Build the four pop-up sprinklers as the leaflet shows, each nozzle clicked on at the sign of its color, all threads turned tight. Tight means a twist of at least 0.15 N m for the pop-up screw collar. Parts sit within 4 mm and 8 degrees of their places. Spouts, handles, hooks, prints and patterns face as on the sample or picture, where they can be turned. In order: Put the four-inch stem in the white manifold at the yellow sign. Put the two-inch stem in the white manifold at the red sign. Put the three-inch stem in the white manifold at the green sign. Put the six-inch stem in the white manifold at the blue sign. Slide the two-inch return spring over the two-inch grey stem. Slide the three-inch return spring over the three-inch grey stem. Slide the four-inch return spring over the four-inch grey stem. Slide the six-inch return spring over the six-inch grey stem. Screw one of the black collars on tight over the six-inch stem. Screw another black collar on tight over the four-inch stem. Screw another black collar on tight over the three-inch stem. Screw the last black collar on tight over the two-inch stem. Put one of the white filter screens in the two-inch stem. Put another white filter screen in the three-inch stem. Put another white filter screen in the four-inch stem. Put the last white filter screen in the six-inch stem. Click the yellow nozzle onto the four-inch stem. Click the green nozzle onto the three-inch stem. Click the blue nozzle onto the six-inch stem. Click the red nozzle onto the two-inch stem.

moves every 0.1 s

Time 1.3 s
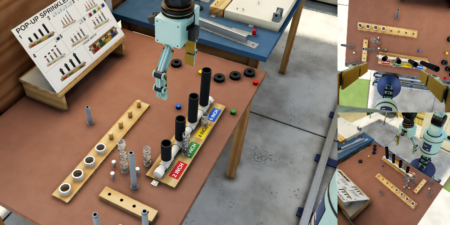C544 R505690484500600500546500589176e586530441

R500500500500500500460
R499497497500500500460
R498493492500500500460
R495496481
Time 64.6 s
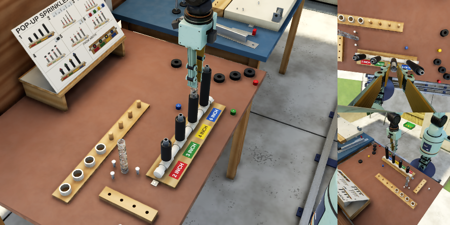C544 R522716516501600500547500588026e581540465

R500536500
R500530500
R500520499
R500511499501499501522
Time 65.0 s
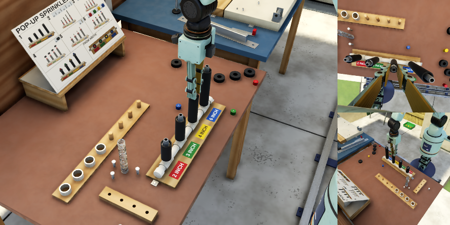C544 R522727515500600500547500588026e574546471

R501504500
hold
hold
hold
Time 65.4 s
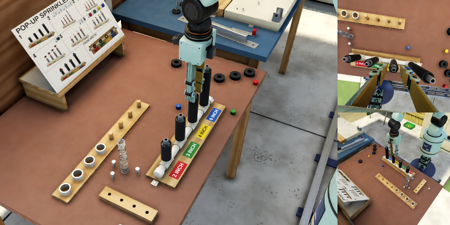C544 R523728516500600501546500589048e574546471

hold
R500489500500501499505
R499479499
R496476497
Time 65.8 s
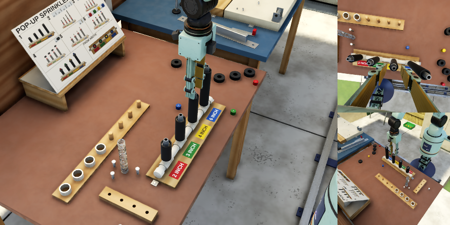C544 R522722515500600501547499588053e576544469

R492481494
R481486485
R470491475
R462497469
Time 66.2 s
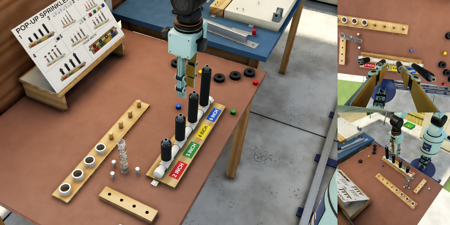C544 R512716507501600501547499588053e575542462

R460500467
R459501466499500501500
R458502465
R458503465
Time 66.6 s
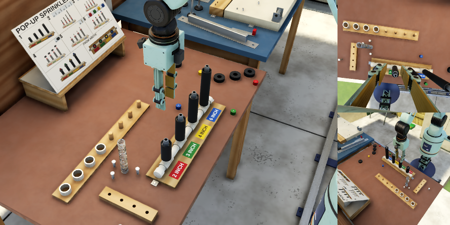C544 R494717492501600501547498588053e565545454

R458504466
R458505466
R459506466
R459509466
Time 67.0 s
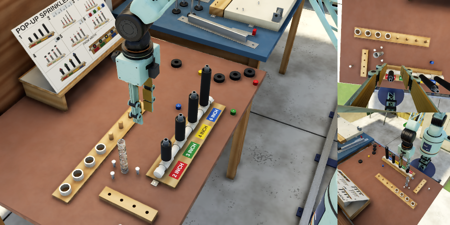C544 R476719477502600501547498588053e554550447

R459513467
R463516469
R468519474
R480519483
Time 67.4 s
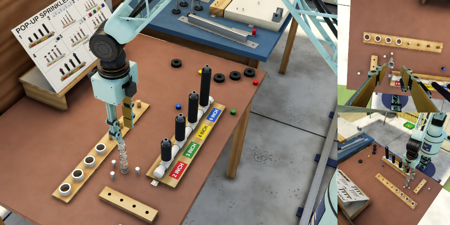C544 R461726464502600501547498588053e541558440

R490516492
R497508498
R499502500
hold
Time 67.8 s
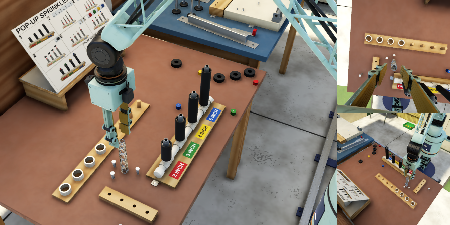C544 R460729463501600501547499588053e538560440

hold
R501507501
R501513501
R500514501
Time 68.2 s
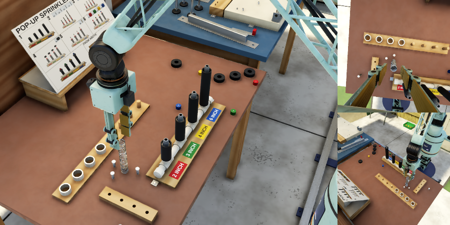C544 R460733463500600500547500588053e537561440

R500510500
R501505500
R500502500
hold
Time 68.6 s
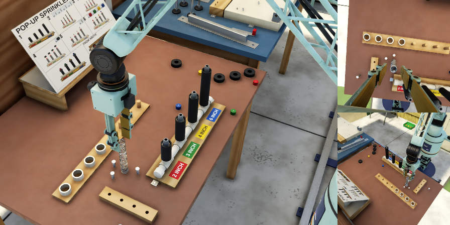C544 R460735463500600500547500588053e536563441

R500500500500500500471
R500500500
hold
hold
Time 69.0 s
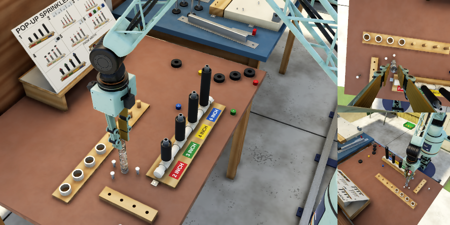C544 R460735463500600500547500588027e536563441

hold
R500500500500500500496
hold
hold
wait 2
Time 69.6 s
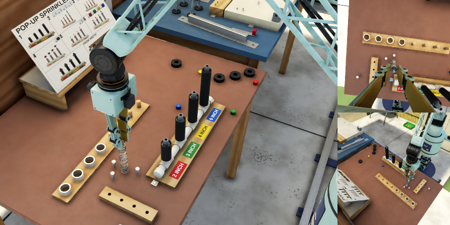C544 R460735463500600500547500588026e536563441

R501491501
R503482504
R511473511500499500500
R518470518
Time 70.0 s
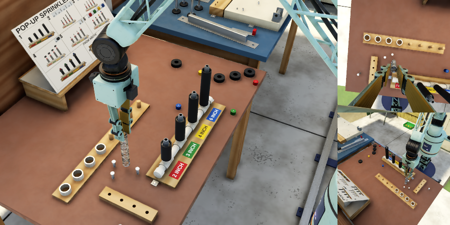C544 R463726467500600501546500589026e541558441

R525467524
R528468528
R529470530
R530471530
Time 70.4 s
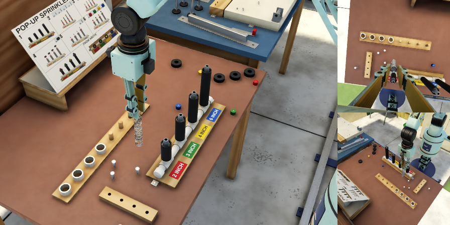C544 R475712479499600500546501589026e555549445

R530472531
R530473531
R531474531
R532474532
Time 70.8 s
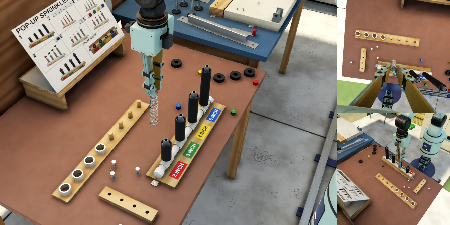C544 R489700493499600500546501589026e568541449

R532475532
R532476532
R532476533
R532476533
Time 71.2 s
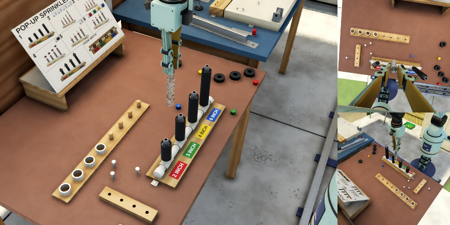C544 R503689507499600500546501589026e581536453

R531477533
R532477532
R532477533
R533476533
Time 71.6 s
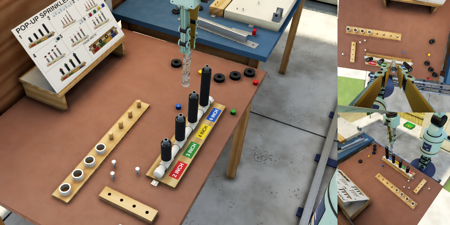C544 R517679521499600500546501589026e592532455

R532477533
R532478533
R531481531
R528486528
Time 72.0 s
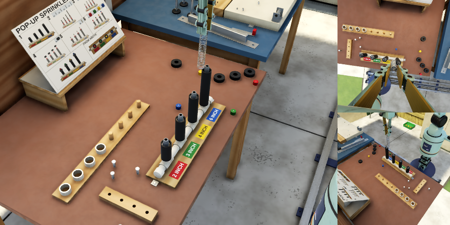C544 R531670535499600499546501589026e601529458

R520496521
R511505513
R504511506
R501512501
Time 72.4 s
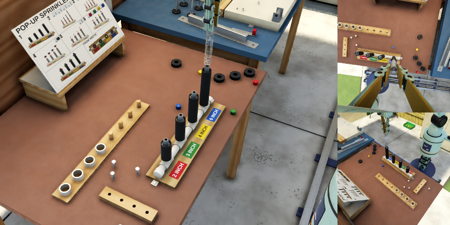C544 R535672540500600500546500589026e602530461

R500508499
hold
R500499500
hold
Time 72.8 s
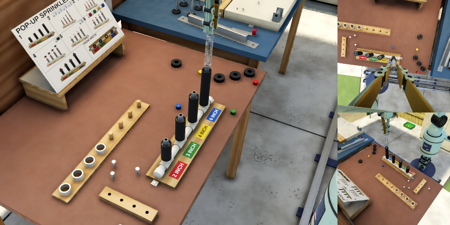C544 R535673539500600500546499589026e602530461

hold
hold
R500501500
R500503500
R500505500
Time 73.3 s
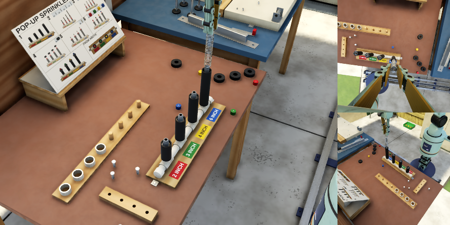C544 R535674539500600500546500589026e602530461

R500505500
R500505500
R500505500
R500504500
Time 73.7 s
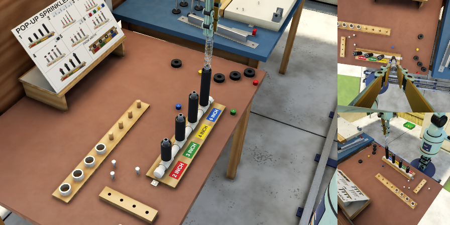C544 R535676540500600500546500589026e601531462

hold
hold
hold
R500506500
R500514499
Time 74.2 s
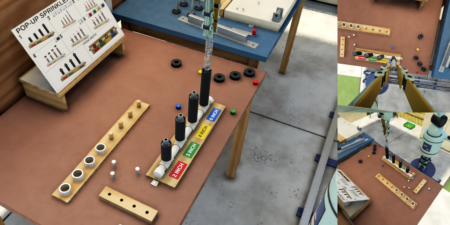C544 R535678539500600500546500589026e600531463

R500523500
R500529500
R500537500
R500542500
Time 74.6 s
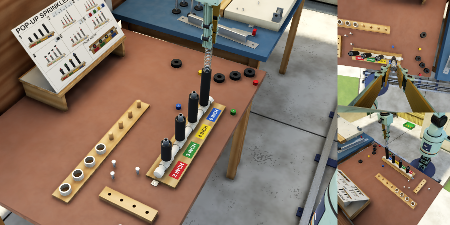C544 R535690539501600500546500589026e596535468

R500544500
R500543500
R500538500
R500532500
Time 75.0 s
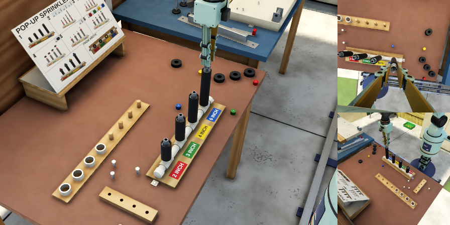C544 R535709539501600500546500589026e589541476

R500521500
R500513500500500501522
hold
R500501500
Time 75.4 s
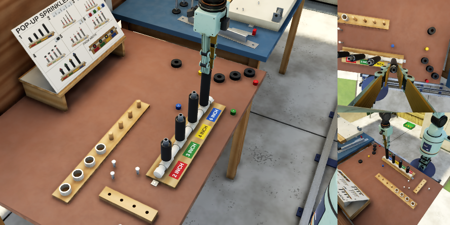C544 R535716539500600500546500589026e587544479

hold
hold
hold
hold
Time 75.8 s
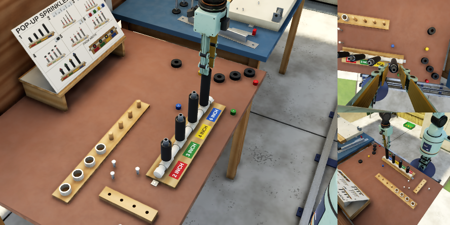C544 R535716539500600500546500589047e587544479

hold
hold
hold
hold
hold
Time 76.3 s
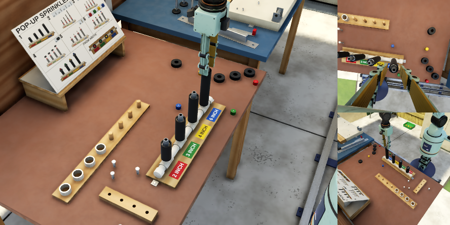C544 R535716539500600500546500589048e587544479

R500489500500500500526
R500478501
R503476503500498499500
R507483507500495499500
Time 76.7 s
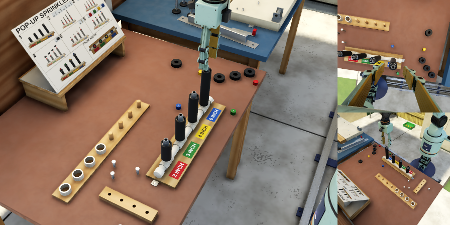C544 R536708540500600500544500590074e590541476

R517491517500490500500
R527496527500486500500
R533505536500483500500
R535512538500482500500
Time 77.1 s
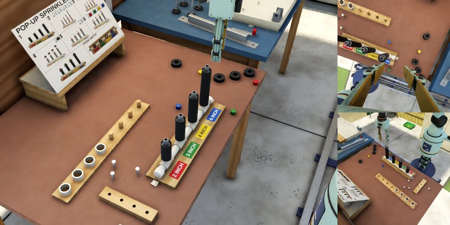C544 R548708553499600500523500597074e596541481

R535518537500481499500
R533522537501481499500
R531526536502481499500
R532528535502481499500
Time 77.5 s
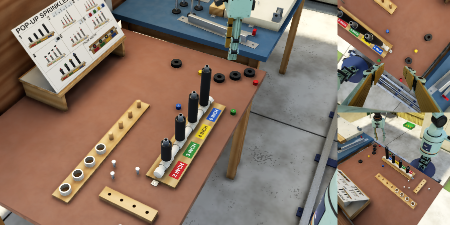C544 R562717569499600499493501600074e600548495

R529532534502481499500
R528533533502481499500
R528534532502481499500
R527536532502481500500
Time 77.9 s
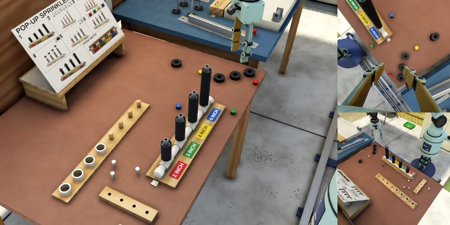C544 R574732584499600499464501593074e604558510

R527537531502481500500
R527537530502482499500
R525538529502482499500
R524539528502481500500
